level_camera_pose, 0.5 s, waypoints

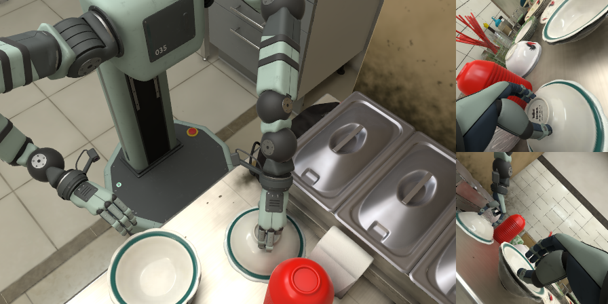R -200 781 379, 57 75 -35, 60 -66 -45, 22, tips 13 22 104, 17 57 105, 3 57 105, -11 57 102. L 84 823 381, 1 100 -1, 7 1 100, 53, tips 12 -8 105, 20 -72 106, 5 -75 105, -8 -36 47. Camera 884, 1 82 58, 100 -1 0
R450695345557575465560434455022t500500500i500500500m500500500r500500500 L521706345501600499507501600053t500500500i500500500m500500500r500500500

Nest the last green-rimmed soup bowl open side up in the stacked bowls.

R450695345557575465560434455023 L520701346501600501507499600038t502473495i499514499m500516498r500499499
